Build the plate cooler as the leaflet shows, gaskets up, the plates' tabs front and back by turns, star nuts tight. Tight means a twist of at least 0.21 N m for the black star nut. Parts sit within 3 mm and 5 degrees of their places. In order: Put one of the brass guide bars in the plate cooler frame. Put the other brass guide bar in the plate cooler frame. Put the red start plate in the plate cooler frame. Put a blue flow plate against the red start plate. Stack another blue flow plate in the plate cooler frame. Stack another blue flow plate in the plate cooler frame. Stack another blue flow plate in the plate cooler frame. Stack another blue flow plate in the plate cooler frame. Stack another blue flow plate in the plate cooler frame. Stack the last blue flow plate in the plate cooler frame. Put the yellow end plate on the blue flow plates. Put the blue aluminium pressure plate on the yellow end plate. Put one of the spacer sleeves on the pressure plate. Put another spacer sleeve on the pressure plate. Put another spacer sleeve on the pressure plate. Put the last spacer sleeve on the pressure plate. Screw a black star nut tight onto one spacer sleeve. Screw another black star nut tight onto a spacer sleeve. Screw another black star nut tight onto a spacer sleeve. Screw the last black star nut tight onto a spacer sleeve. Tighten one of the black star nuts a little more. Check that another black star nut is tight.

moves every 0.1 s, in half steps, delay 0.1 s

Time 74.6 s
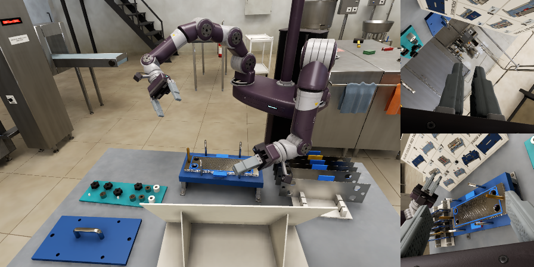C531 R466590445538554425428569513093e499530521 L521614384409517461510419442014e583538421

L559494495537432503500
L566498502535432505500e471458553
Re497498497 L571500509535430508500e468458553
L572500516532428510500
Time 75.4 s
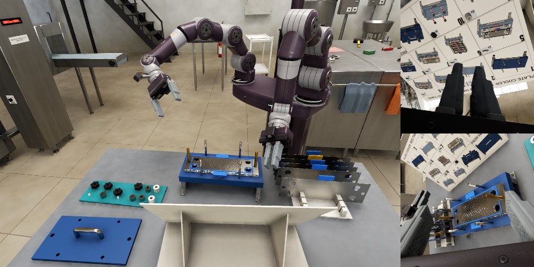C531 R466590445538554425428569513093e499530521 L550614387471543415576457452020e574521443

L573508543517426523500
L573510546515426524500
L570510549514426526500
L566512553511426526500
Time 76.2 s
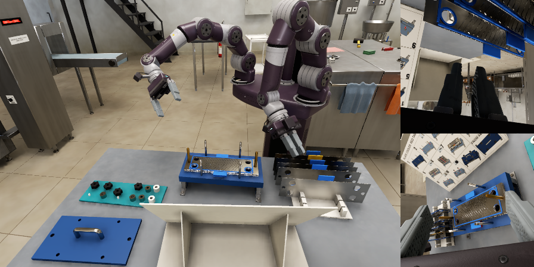C531 R466590445538554425428569513093e499530521 L578619406534562430593491536017e571515455

L552514559505424520500
L546514559504424518500
L542514557504424516500
L536514551504428513500
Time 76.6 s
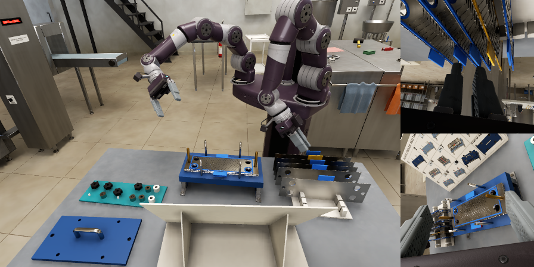C531 R466590445538554425428569513093e498530521 L590622420556573460557501582017e573514453

L525512540504442510500
L515510527506458506500
L507504513506478503500
L503500503
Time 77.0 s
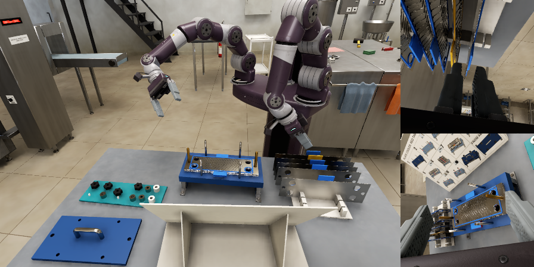C531 R466590445538554425428569513093e498530521 L596625428561578488518501598017e576514448

hold
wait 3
L503500500
L504500499
hold
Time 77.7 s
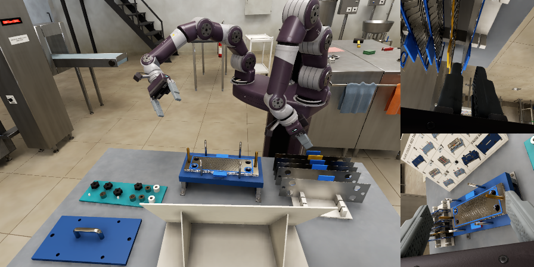C531 R466590445538554425428569513093e499530521 L596625429561579491515500599017e576514447

hold
hold
L508516500
L517532500499498501500
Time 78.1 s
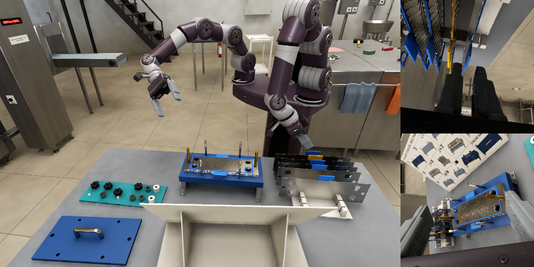C531 R466590445538554425428569513093e499530521 L596626428561579491515500599017e576514447

L521540499
L517534497
L513524499
L508510500
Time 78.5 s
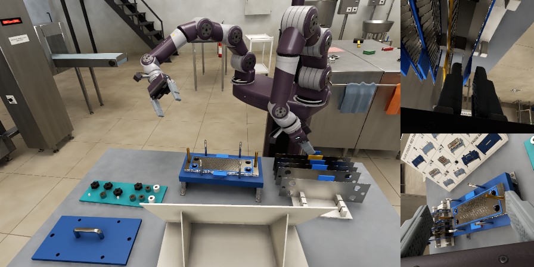C531 R466590445538554425428569513093e499530521 L600633428561579491514500599017e574520442

L504502501
L501500501
L501500501500502500483
hold
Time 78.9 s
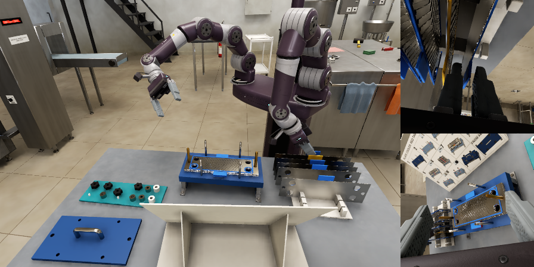C531 R466590445538554425428569513093e499530521 L600634428561579491514501599013e574521441

L501498501
hold
L501496501
L501480501
L501462501
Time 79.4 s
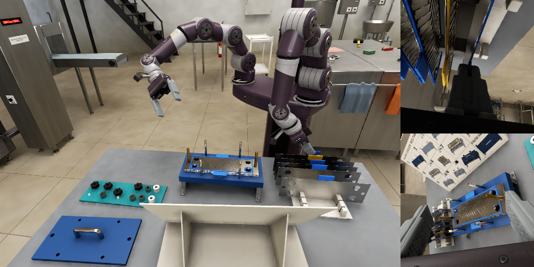C531 R466590445538554425428569513093e499530521 L600634428561579491515500599002e574521441

L501444501
L501430501
L501412501
L501402501
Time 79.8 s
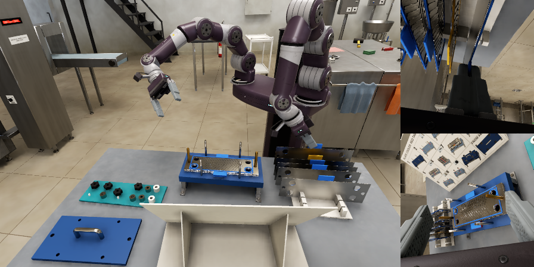C531 R466590445538554425428569513093e499530521 L600624428560579490515501599002e580512447

L503412503
L504434501
L503464500
L501486499
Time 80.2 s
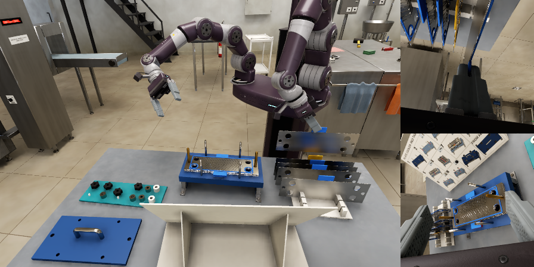C531 R466590445538554425428569513093e498530521 L601607428560579490515501599002e591502458

hold
L501498501
L501498501500502500500
L497494500503512492500
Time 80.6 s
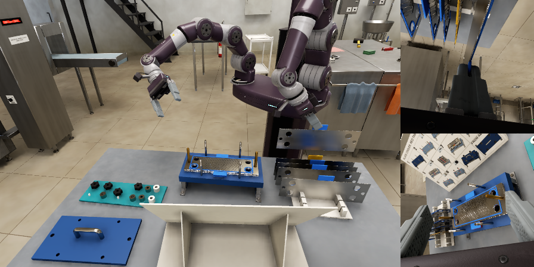C531 R466590445538554425428569513093e498530521 L600605428561579491515500599002e592501459

L492490497504526482500
L480488494506542472500
L469490491507554468500
L459492490508562465500
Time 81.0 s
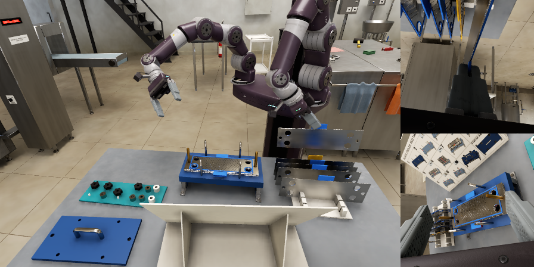C531 R466590445538554425428569513093e498530521 L598604427567572481532495595002e587503459

L456494490508564462500
L452496488505564462500
L446498488503562460500
L442498489502562462500
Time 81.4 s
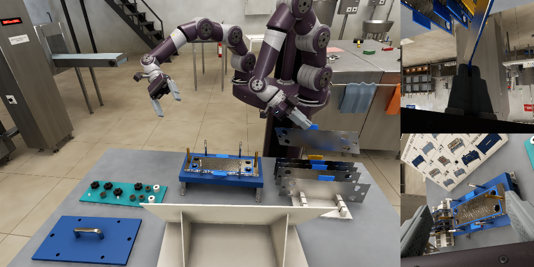C531 R466590445538554425428569513093e499530521 L589603425570554453566477571002e574509463

L438500491500562460500
L435502494498562460500
L434504495496562459500
L429504496495562458500
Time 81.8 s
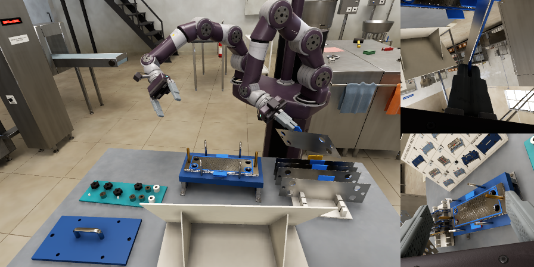C531 R466590445538554425428569513093e499530521 L576603423555535424581455538002e562516470

L426506499495562458500
L425508503492560457500
L424510505489560457500
L422512509488560456500
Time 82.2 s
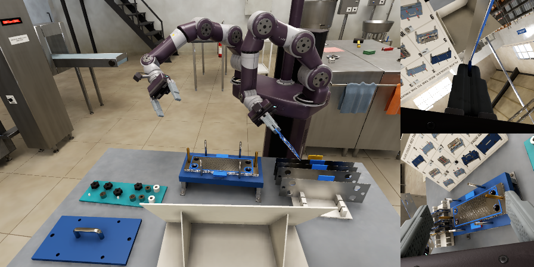C531 R466590445538554425428569513093e499530521 L560604423524519405573432505002e553526479

L418514513486560457500
L418516519484558457500
L418518522481558457500
L418522527479560459500
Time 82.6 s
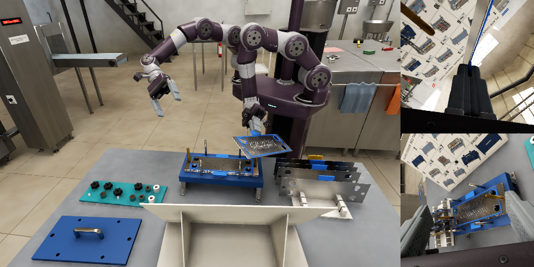C531 R466590445538554425428569513093e499530521 L542607426486507401546412488002e547535484

L418526530476560462500
L420532536476558464500
L427534534475554469500
L447536529479546476500
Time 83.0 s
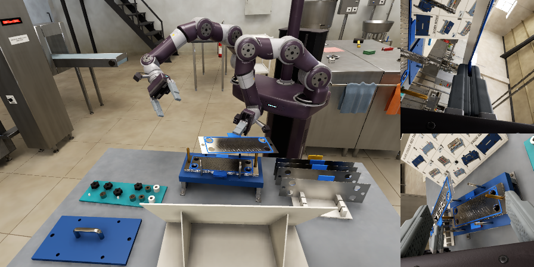C531 R466590445538554425428569513093e499530521 L524613432447501415514402490002e542546482

L470534518485534484500
L489520508492518491500
hold
hold
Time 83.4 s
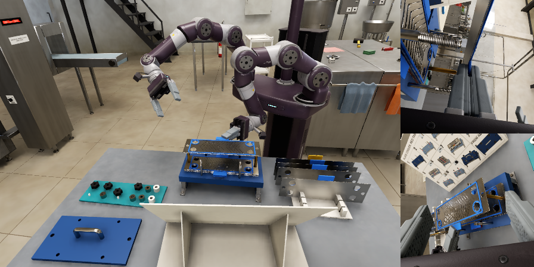C531 R466590445538554425428569513093e499530521 L516619437428500430501400500002e540554477

hold
L503498497
hold
L503498497
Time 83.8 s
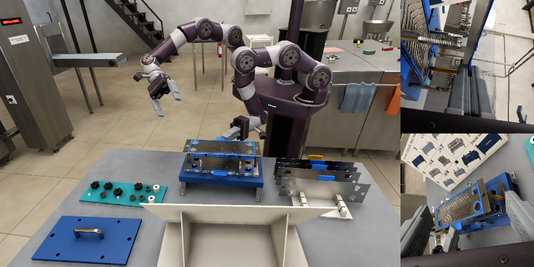C531 R466590445538554425428569513093e499530521 L516619437428500431500400500002e540554476

hold
hold
hold
L504508499499502501500
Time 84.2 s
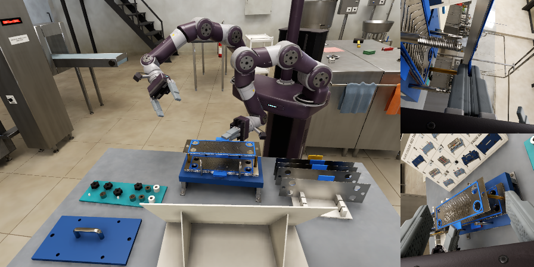C531 R466590445538554425428569513093e499530521 L516620437428500431500400500002e540554476

L506518500499504501500
L506524500
L503524500501502501500
Re499504499 L503534500507500499500e489526494
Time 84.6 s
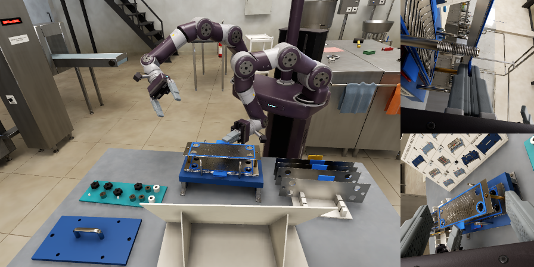C531 R466590445538554425428569513093e499530521 L517623436427499432500400501002e539559475

L503544500514500497500
L503548500518500496500
L503540500518500499514
L503524500513500499507
